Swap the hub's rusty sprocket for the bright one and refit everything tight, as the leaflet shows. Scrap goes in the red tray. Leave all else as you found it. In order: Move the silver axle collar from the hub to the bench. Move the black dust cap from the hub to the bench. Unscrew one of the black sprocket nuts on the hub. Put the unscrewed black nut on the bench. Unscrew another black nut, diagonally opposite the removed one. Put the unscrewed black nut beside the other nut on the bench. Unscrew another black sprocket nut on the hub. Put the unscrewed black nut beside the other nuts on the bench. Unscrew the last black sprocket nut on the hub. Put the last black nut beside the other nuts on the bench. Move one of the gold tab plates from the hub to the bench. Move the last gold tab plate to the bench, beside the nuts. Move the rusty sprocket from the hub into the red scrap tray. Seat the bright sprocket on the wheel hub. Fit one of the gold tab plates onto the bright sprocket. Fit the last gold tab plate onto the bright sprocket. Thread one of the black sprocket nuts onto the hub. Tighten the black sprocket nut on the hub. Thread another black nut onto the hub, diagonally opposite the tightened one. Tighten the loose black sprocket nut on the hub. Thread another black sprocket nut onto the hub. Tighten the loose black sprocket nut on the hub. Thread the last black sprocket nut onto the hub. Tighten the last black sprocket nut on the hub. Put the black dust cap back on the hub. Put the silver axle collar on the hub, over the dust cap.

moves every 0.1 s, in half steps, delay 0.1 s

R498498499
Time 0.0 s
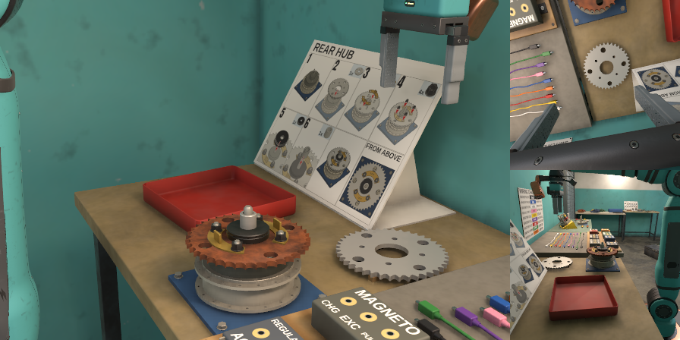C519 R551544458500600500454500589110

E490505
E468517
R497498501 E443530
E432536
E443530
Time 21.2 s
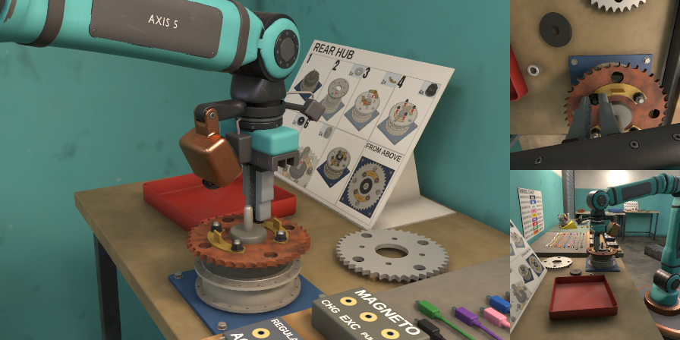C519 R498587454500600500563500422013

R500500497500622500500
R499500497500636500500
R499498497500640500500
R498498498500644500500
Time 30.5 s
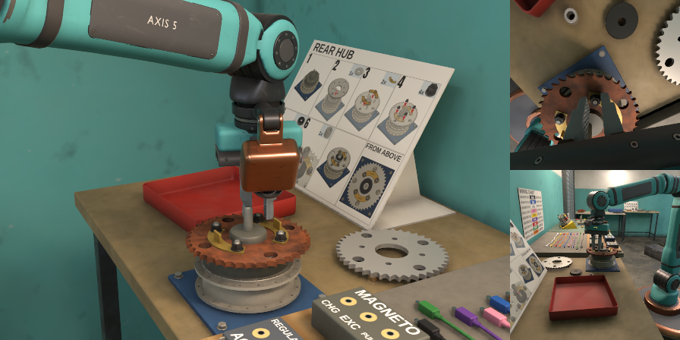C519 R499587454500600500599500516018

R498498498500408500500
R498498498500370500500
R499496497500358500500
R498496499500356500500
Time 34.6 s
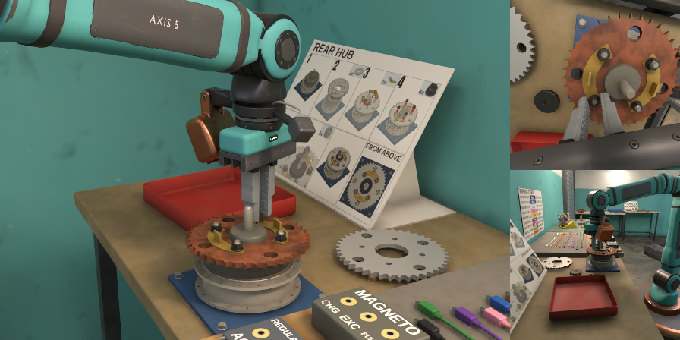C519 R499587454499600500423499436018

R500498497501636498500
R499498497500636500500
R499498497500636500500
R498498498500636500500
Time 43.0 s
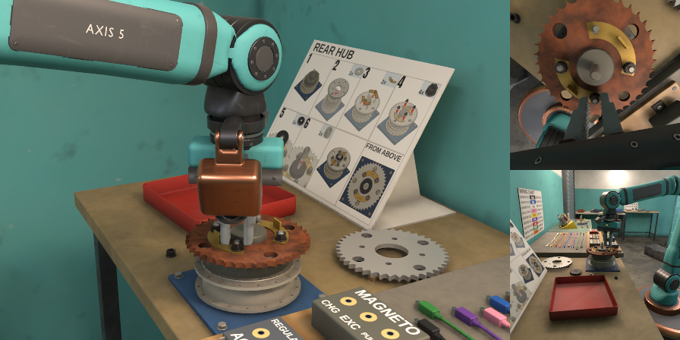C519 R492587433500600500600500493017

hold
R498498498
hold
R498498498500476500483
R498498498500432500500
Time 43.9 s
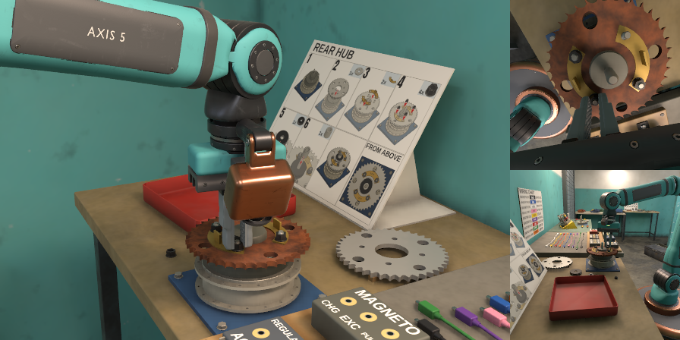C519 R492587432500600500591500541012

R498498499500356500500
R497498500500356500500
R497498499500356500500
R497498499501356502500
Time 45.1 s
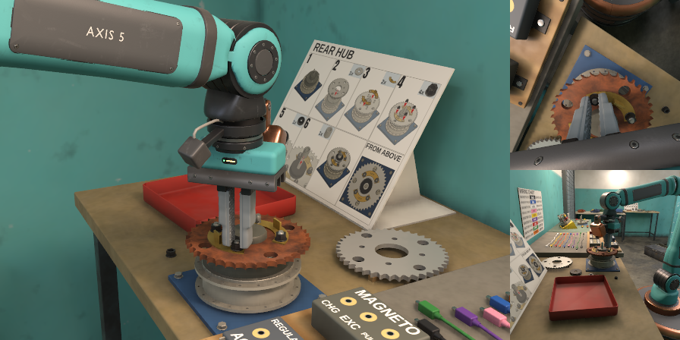C519 R492587433500600500401500513012

R498498496500356500500
R499498496500356500500
R500498496499356502500
R499498494499356502500
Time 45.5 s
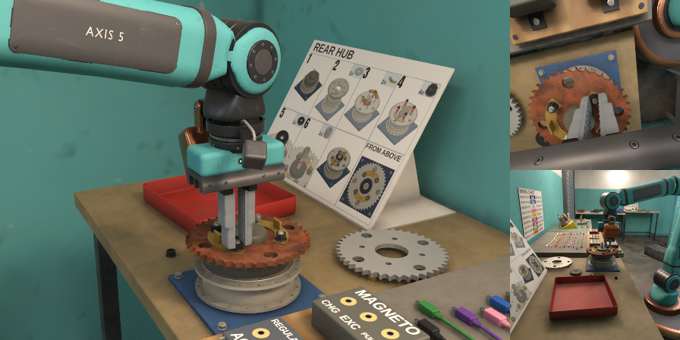C519 R492587433500600501424501435012

R499498496499356501500
R500498496499356498500
R501498496499356498500
R499498496500356498500
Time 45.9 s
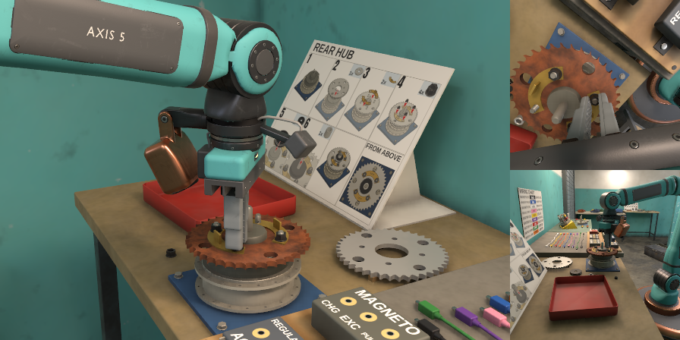C519 R492587433499600500486500401012

R500498498498380500500
R501498498498424499500
hold
hold
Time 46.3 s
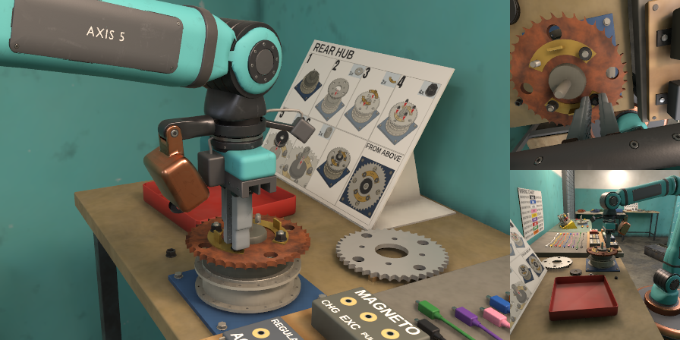C519 R492587433499600500555500417012

hold
hold
R500496497501548498510
R500496497501594498506
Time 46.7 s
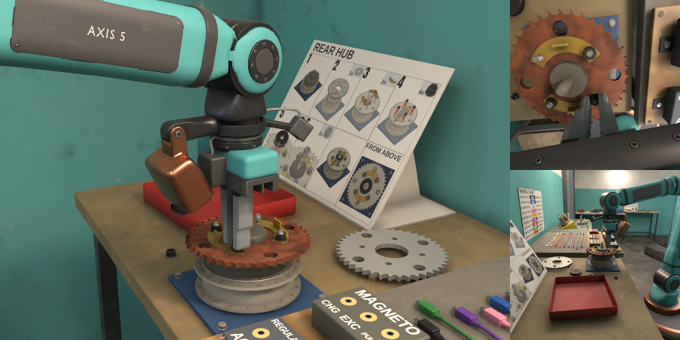C519 R492587433500600500554500416020

R499496497500632500500
R498498499500642500500
R498498500500644500500
R498498500500644500500
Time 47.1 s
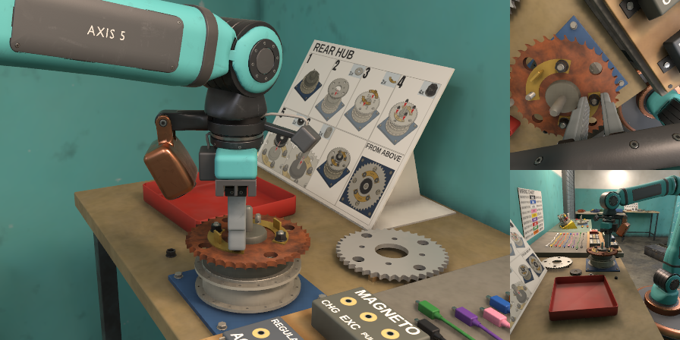C519 R492587433500600500479500402018

R498498498500644500500
R499498498500644500500
R499498498500644500500
R499498499501644499500
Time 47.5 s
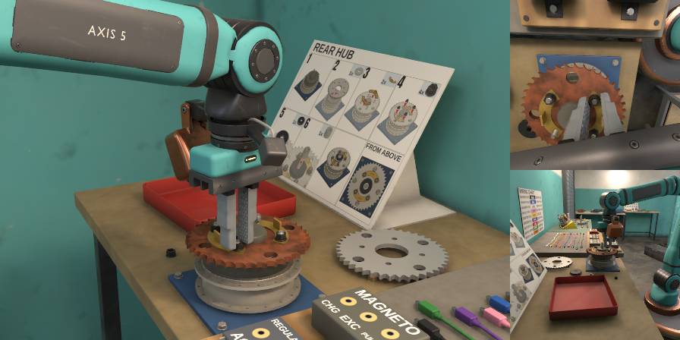C519 R492587433499600500414499449018

R498498499501644498500
R499498497501644498500
R498496498500644500500
R500498498500644500500
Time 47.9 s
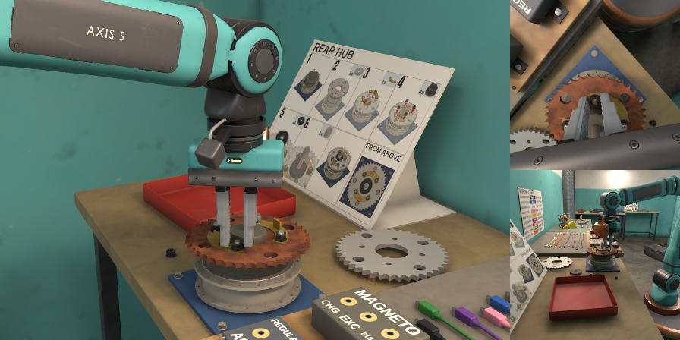C519 R492587432500600500404500530018

R498498501500644500500
R499498498499644498500
R499498498499644498500
R498498499500644500500
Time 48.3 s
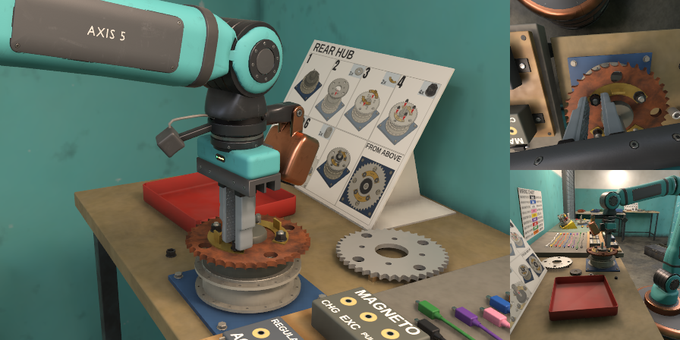C519 R492587432500600500448500586018

R498498499500644500500
R498498500500644500500
R498498498500644498500
R498498498500644498500
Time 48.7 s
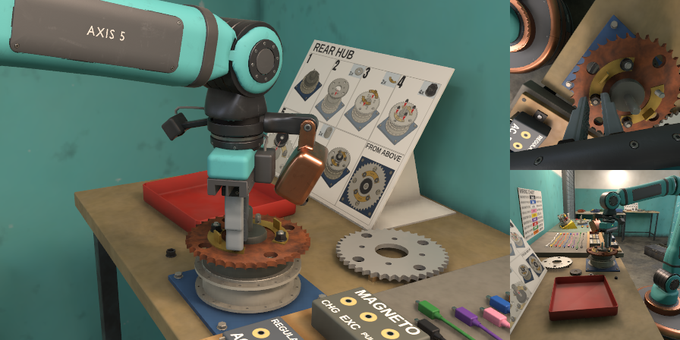C519 R492587432500600500538500592018

R499498498500644500500
R500498500500644500500
R500500500500642500500
R498500499500606500500
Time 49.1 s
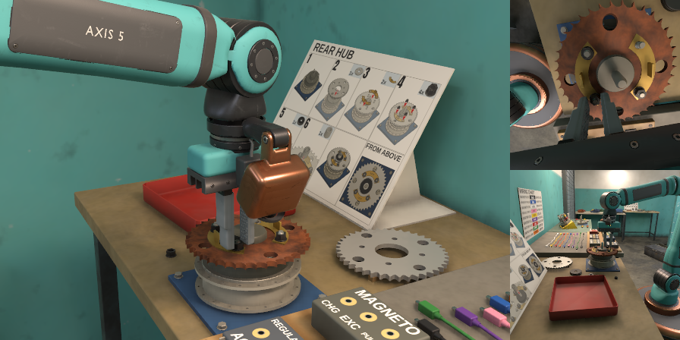C519 R492587433500600500594500534018

R498500499500562500500
hold
hold
hold
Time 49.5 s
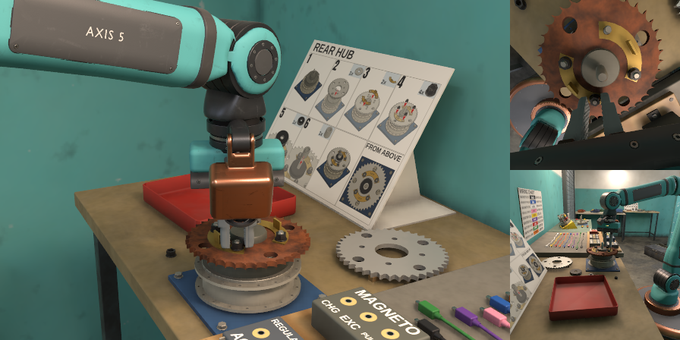C519 R492587433500600500600500508018

hold
R498496498500454500482
R498496498500408500500
R498496498500370500500
R499496498500358500500
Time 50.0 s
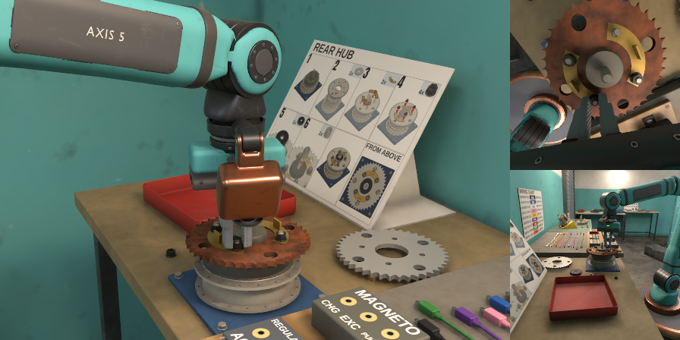C519 R492587433500600500593500537012

R498496499500356500500
R498496499500356500500
R499496498500356500500
R499496498500356500500
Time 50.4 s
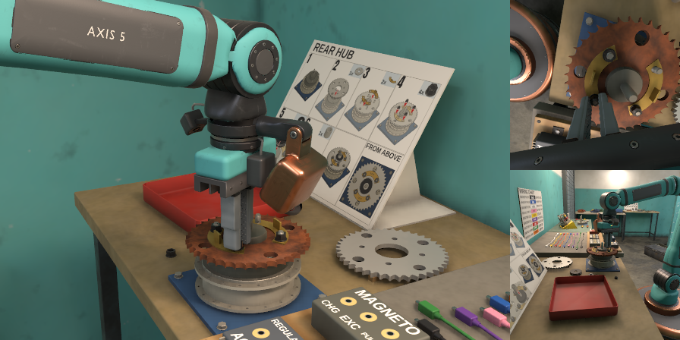C519 R492587433500600500545500589012

R498496499500356500500
R498496498500356500500
R498496498500356500500
R497496497500356500500
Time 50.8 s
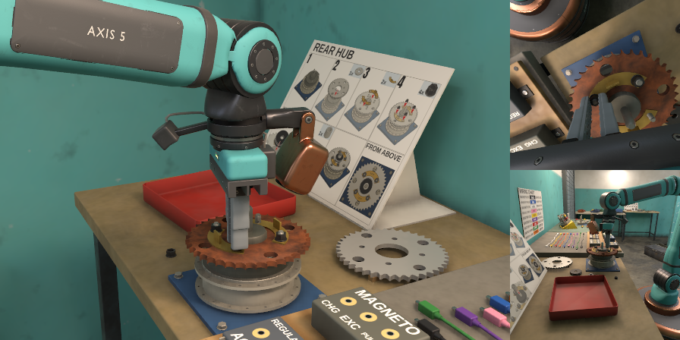C519 R492587433500600500455500590012

R498496496500356500500
R497496497500356500500
R498496497501356502500
R499496496499356503500
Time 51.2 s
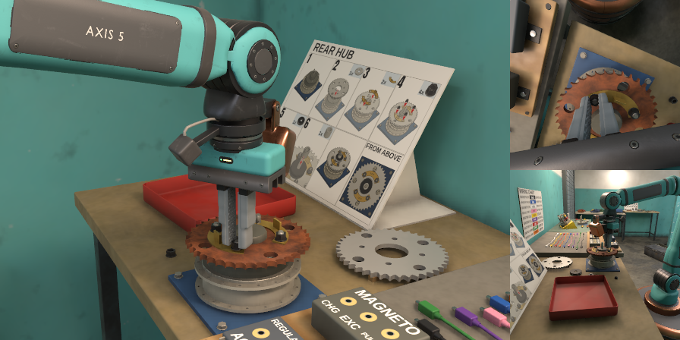C519 R492587433501600500404501528012

R497496496498356502500
R498496496498356500500
R499496498500354500500
R499496497500354500500
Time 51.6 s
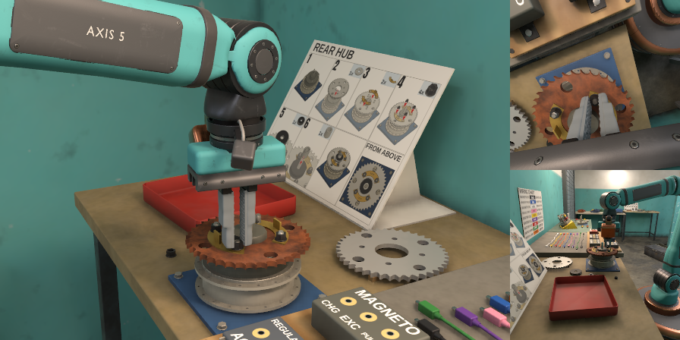C519 R492587433500600500415500448012

R500496497499356502500
R499496496498356501500
R498496496498356501500
R499496496500356500500
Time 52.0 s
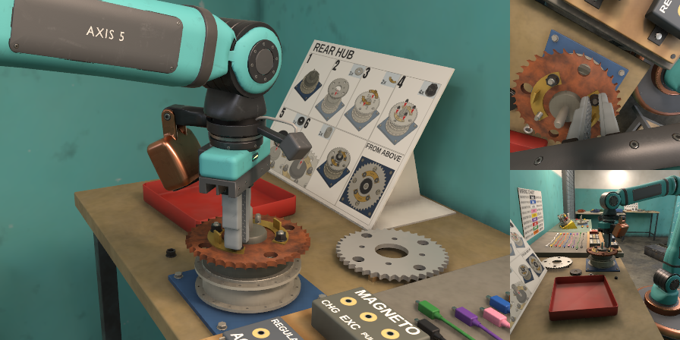C519 R492587433500600500482500402012

R500496498500360500500
R498496498500394500500
R499496497498438499500
hold
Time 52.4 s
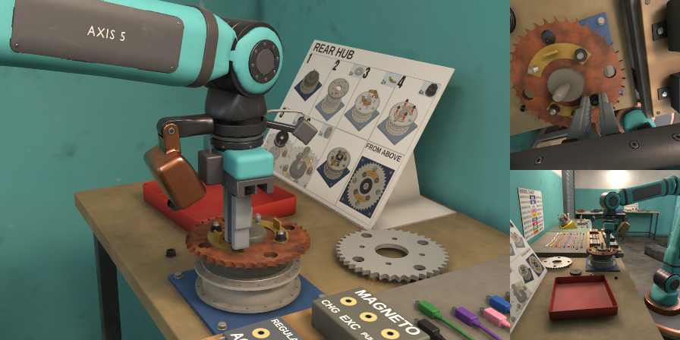C519 R492587433499600500552501415012

hold
hold
hold
R499496497500546500510
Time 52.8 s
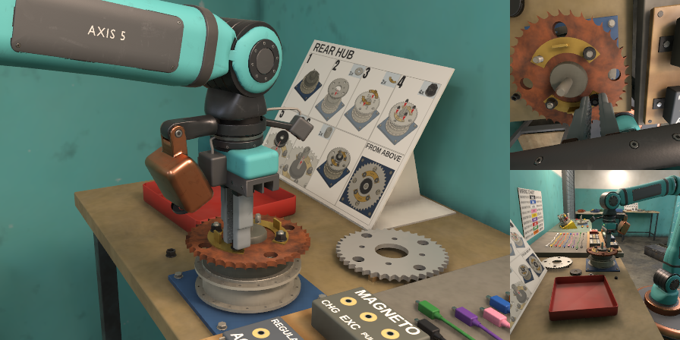C519 R492587433500600500557500418012

R499496497501592498506
R499496497501630498500
R498498499500640500500
R498498500500644500500
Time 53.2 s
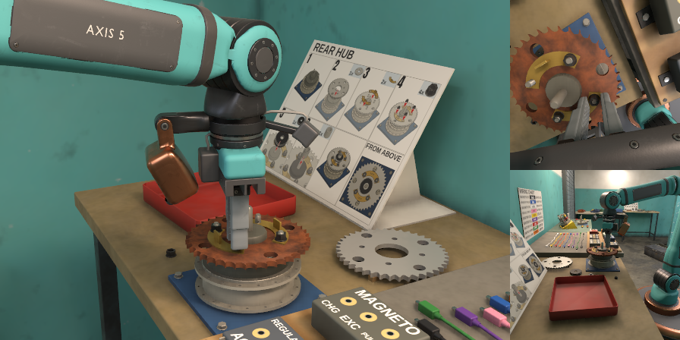C519 R492586432500600500500500400018

R498500500500644500500
R498498498500644500500
R499498498502644499500
R499498498502644499500
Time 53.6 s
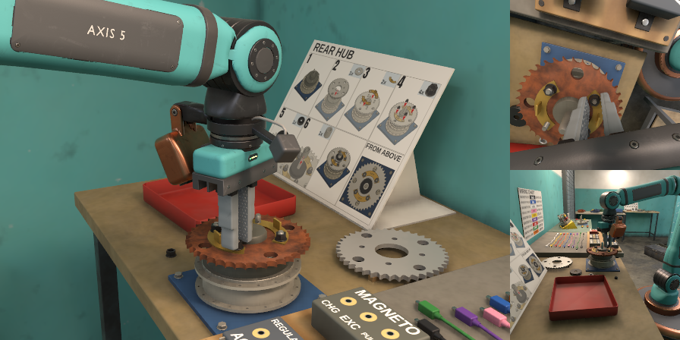C519 R492587433500600500426500432018

R499498499501644499500
R498498499500644500500
R498498499500644500500
R498498498500644500500
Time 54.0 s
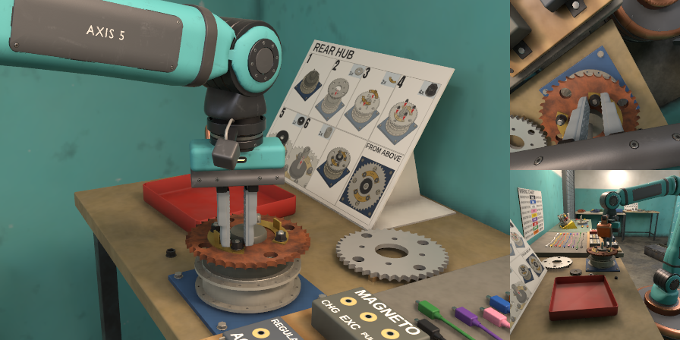C519 R492587433500600500400500509018

R498498498500644500500
R499498498499644498500
R499498498499644498500
R499498498499644498500
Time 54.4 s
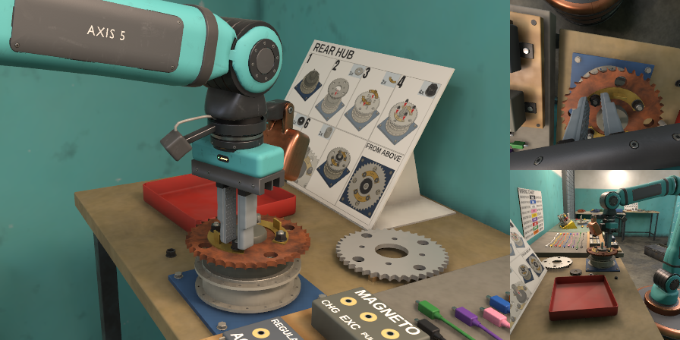C519 R492587432500600500439500580018

R498498499501644498500
R498498499501644498500
R498498500500644500500
R498498500500644500500
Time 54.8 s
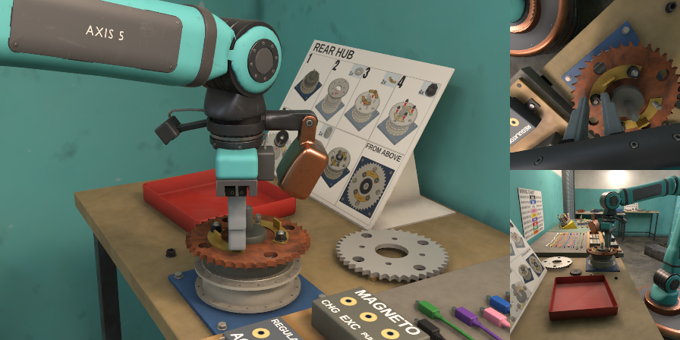C519 R492587432500600500518500598018

R500498498500644500500
R499498498500644500500
R499498498500644500500
R499498499500642500500
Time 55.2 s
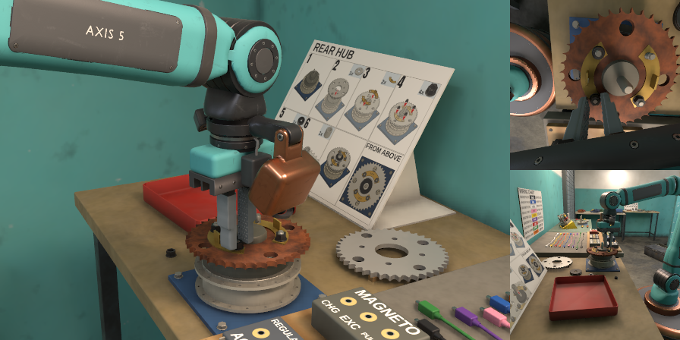C519 R492587432500600500585500553018

R498498499500608500500
R498498499500562500500
hold
hold
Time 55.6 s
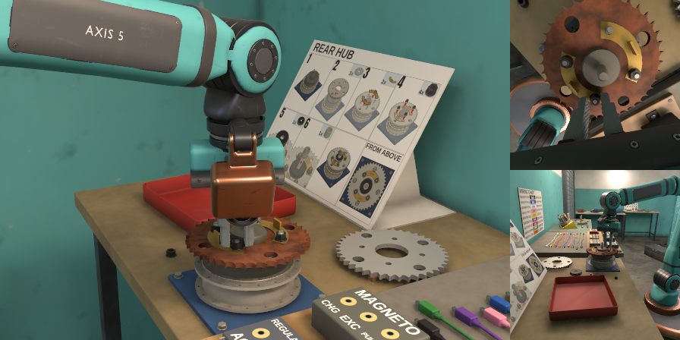C519 R492587433500600500600500508018

hold
hold
R498498498500454500482
R498498498500408500500
R498498498500370500500
